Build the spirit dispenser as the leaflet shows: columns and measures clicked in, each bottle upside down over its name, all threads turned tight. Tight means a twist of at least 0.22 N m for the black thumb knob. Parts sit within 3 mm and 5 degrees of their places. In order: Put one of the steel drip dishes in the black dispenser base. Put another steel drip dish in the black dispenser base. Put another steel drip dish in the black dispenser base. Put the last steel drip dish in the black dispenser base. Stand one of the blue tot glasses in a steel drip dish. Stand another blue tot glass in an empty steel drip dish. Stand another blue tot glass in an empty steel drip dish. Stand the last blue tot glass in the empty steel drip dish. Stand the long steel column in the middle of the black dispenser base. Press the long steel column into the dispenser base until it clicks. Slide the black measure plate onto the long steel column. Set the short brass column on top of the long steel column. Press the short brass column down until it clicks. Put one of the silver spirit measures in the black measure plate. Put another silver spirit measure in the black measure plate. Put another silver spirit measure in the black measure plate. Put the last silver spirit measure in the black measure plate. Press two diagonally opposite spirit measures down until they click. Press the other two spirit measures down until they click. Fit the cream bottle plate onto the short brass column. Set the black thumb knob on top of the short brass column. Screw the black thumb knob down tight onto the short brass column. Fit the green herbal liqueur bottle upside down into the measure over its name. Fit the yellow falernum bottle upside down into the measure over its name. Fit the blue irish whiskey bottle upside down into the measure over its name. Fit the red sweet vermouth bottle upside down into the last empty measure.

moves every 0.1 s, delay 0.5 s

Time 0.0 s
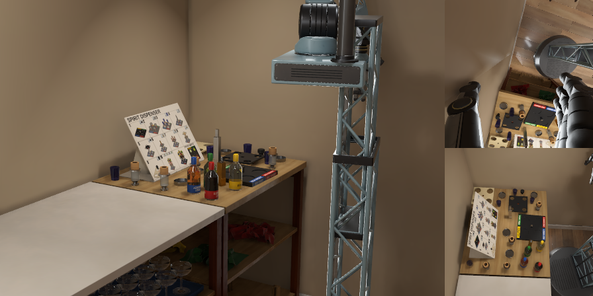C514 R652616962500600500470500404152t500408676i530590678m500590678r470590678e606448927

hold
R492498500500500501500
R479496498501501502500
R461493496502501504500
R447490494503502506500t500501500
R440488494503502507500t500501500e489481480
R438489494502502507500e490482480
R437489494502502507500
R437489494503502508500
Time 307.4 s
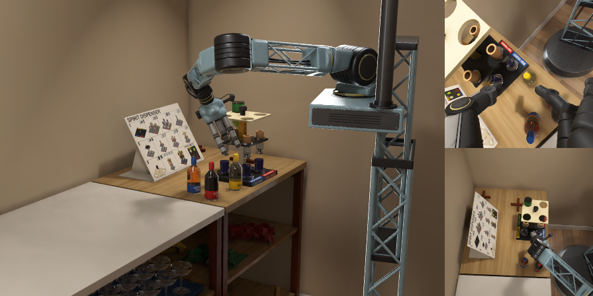C514 R507653896541585532524524406065t500455675i530624657m500544678r470624657e511555769

R500500500500500500500
hold
hold
hold
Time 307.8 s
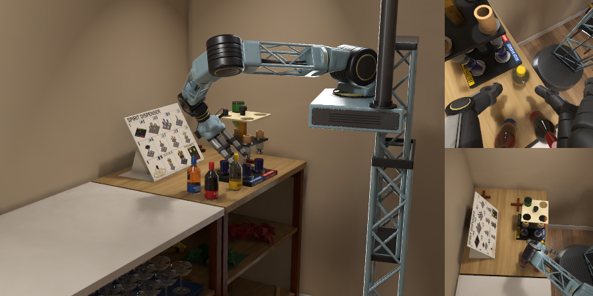C514 R507668894546585524545501411065t500455675i530624657m500544678r470624657e506558778

R505507502
R510516504
R515524506
R517527508
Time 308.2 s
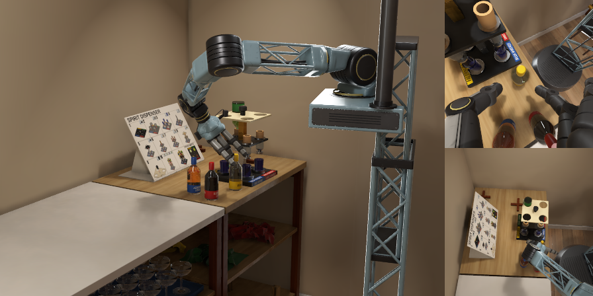C514 R507668894546585524546500411065t500455675i530624657m500544678r470624657e506558779

R516526507
R514523507
R510516505
R507511503
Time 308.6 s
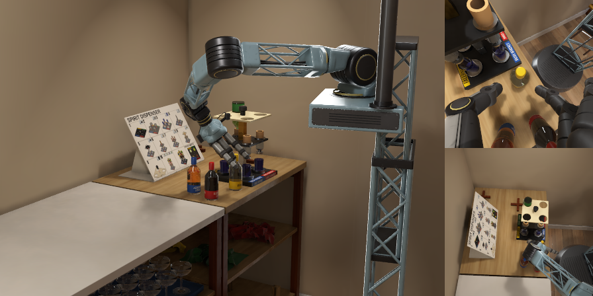C514 R511674895547585524546500411065t500455675i530624657m500544678r470624657e505561780

R503505501
hold
hold
Rt500501500m500499500
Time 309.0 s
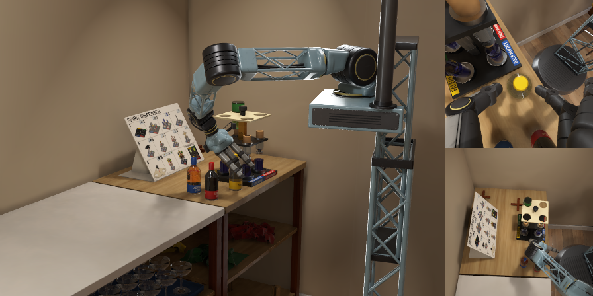C514 R516683898547585524546500411065t500455675i530624657m500544678r470624657e503566783

Rt500505500m500495500
Rt500508500m500492500
Rt500511500m500489500
Rt500500501m500499500
Rt500503500i500498502m500494499r500498502
Rt500508498i500493506m500487497r500493506
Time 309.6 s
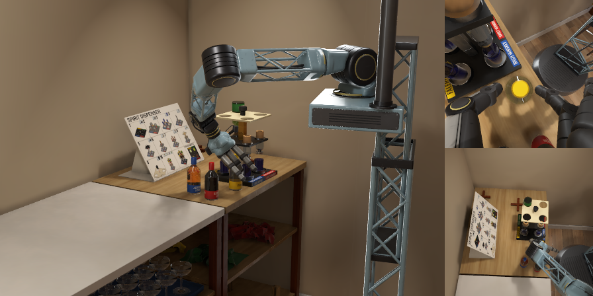C514 R517685898546585524546500411064t500455675i530624657m500543678r470624657e503567784

Rt500514497m500479495
R499499501i500492506r500492506
R496493503497495502500t500514497i500492506m500479495r500492506e499488504
R490486505493490504500i500492506r500492506e497472513
R475482512489485506500i500492505r500492505e494460526
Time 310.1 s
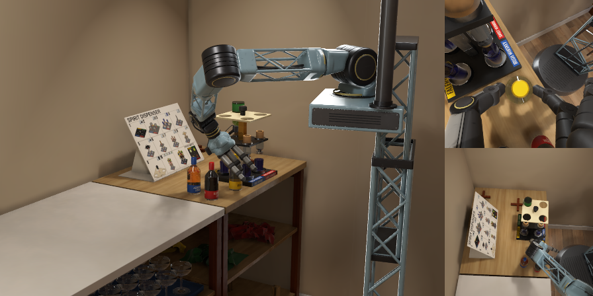C514 R517685898546585524546500411053t500461676i530624657m500537678r470624657e503567784

R458482520486482507500i500492505r500492505e491458542
R447487525487482507500i500492505m500479494r500492505e491468546
R444492527490484507500i500492505r500492505
R443496527491484508500i500492504r500492505
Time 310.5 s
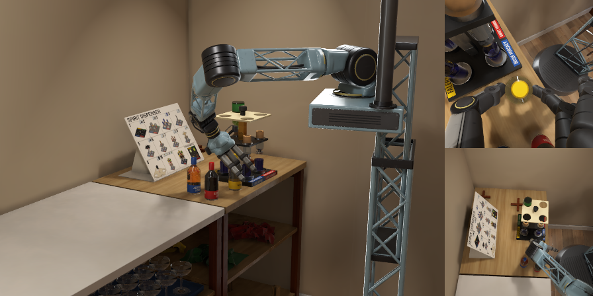C514 R516684899544587524550499413048t500463676i530614665m500535678r470614665e502562786

R442498527491483508500
R442501527492482508500
R444504526493482509500i500496502r500499500
R449508523492481511500
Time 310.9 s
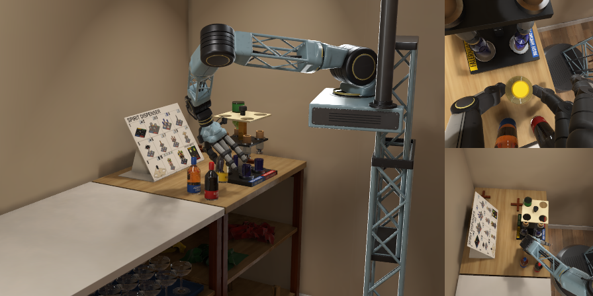C514 R501678906532593518568491427048t500463676i530606671m500535678r470606671e500551799

R459513520492480511500
R475513513494483510500r500498500
R489511506498488507500
R499509507508494502500r500497501
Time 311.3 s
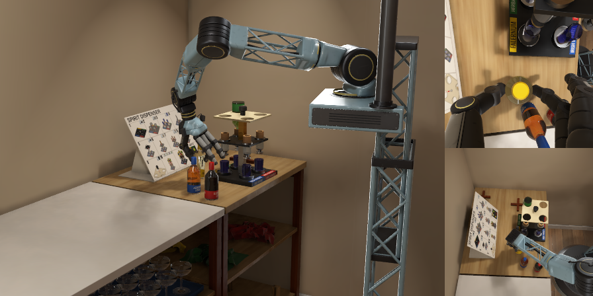C514 R474678919517598511586491450048t500463676i530598675m500535678r470598675e497547823

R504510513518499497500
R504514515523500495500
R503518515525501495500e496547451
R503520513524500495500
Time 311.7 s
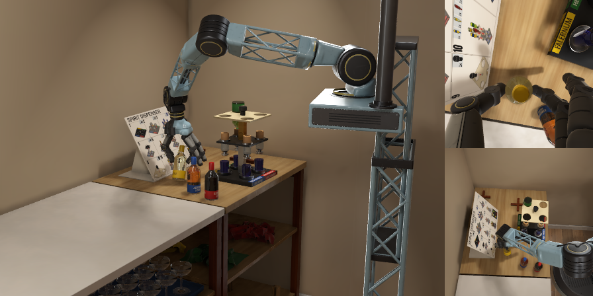C514 R459682926504600505596498472048t500463676i530595677m500535678r470597675e497547837

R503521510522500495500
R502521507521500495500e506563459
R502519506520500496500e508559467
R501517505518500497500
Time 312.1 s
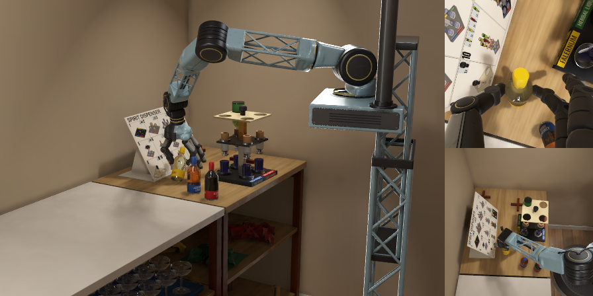C514 R460685931505597524597501477048t500463675i530595677m500534678r470595676e495554828

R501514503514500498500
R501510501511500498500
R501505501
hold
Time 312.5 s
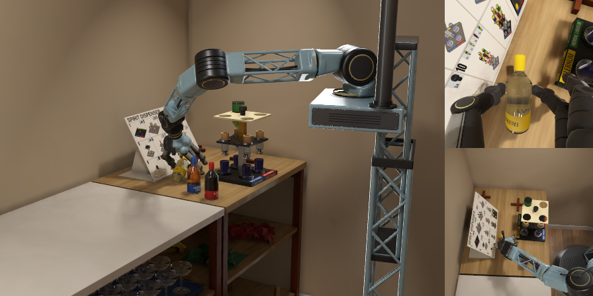C514 R461694938512583555597501477048t500463675i530595677m500534678r470594676e496581809

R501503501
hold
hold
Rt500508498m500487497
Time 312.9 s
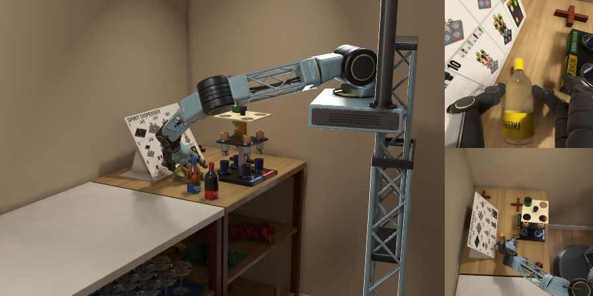C514 R461698939515572568597501477048t500463675i530595677m500534678r470595676e500598801

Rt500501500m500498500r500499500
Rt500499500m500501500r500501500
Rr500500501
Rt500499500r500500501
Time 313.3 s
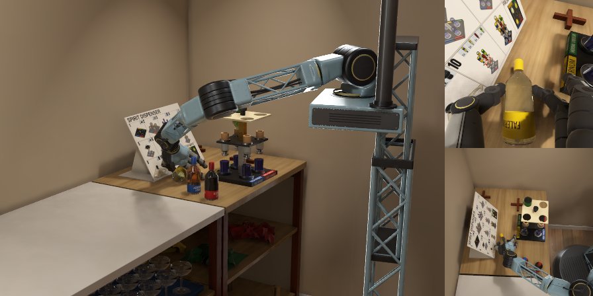C514 R461698939516571568597500477048t500463675i530595677m500534678r470596676e500598802

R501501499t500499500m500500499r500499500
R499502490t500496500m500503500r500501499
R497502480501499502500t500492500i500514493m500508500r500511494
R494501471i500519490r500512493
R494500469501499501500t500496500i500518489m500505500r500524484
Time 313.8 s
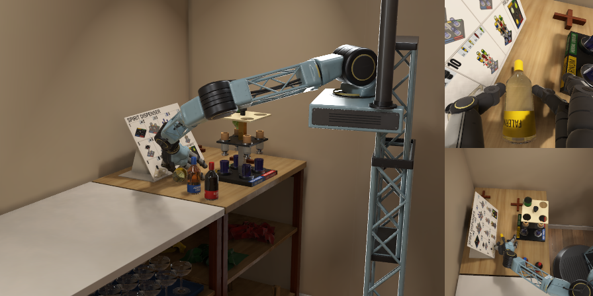C514 R461698939516571568597500477051t500462676i530595677m500536678r470597675e500598802

R494500475i500512491m500501500r500521485
R497500483501499500500i500509493r500514489
R499500492i500511491
Rr500501499
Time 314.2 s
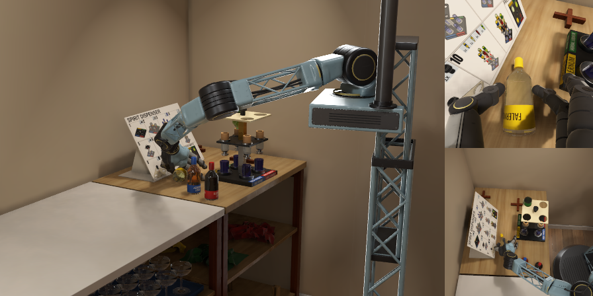C514 R460699936515571569598500478057t500458676i530597676m500539678r470600674e501598798

hold
hold
Rt500503500m500497500
R500500500t500507500m500493500
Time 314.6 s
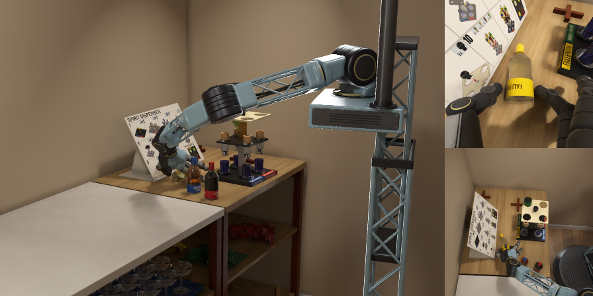C514 R458699925514570570598501480065t500455676i530618663m500543678r470623658e505599789

Rt500510500m500490500
Rt500512500m500489500
Rt500506499i500498502m500490498r500498502
Rt500515496i500493506m500474492r500494505
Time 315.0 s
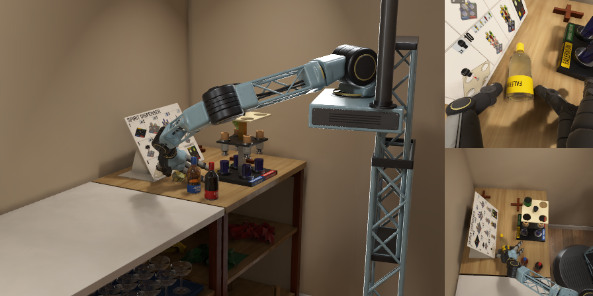C514 R458699924514570570598501480065t500455676i530624657m500543678r470624657e505599789

Rt500526491m500457482r500493506
Rt500530489i500492506m500454480r500492506
R500492500500502502500t500534487i500492506m500451478r500492506
R500479500500505506500i500492506r500492506
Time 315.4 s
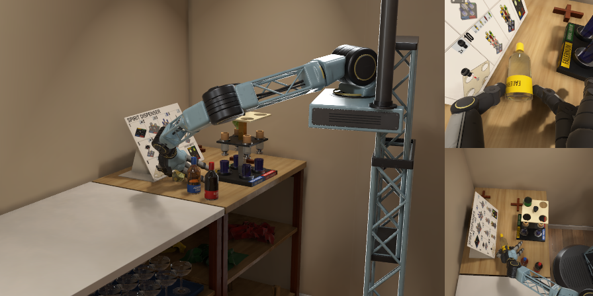C514 R458699924514570570598501480050t500463676i530624657m500536678r470624657e505600789

R500461500502511512500t500533488i500492505r500492505
R500445500504519518500i500492505r500492505e500474487
R500436500504524523500i500492505r500492505
R499433501505526525500i500492505r500492505
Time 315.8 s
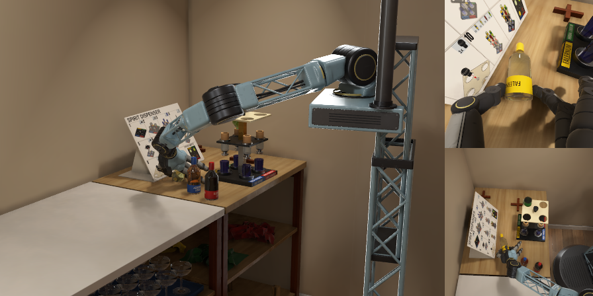C514 R458699924514570570598501480046t500464675i530616664m500534677r470617664e505600789

R500433501505526525500i500493504r500492504
R500433500505526524500
R500433500505526524500
R500434501506526524500i500498501r500496502
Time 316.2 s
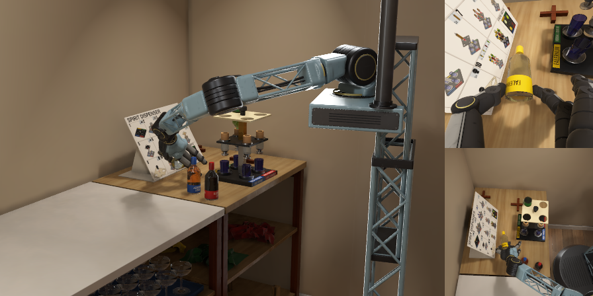C514 R458681925513571569589522461046t500464675i530607670m500534677r470607670e504591785

R503435502506526524500
R508436503506527525500
R518439506505528525500
R530445510505528525500
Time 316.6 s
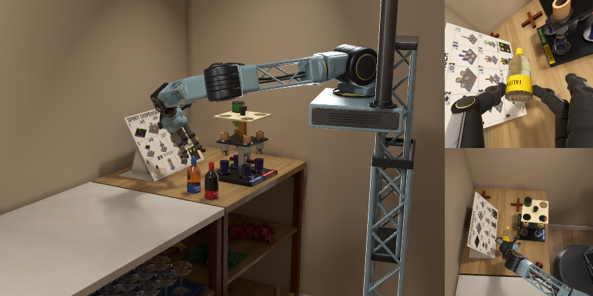C514 R458654925513572568555552435046t500465675i530599675m500534677r470598675e505580780

R539451514506527525500
R545455516506526524500
R548457516506526524500
R548457516505526524500
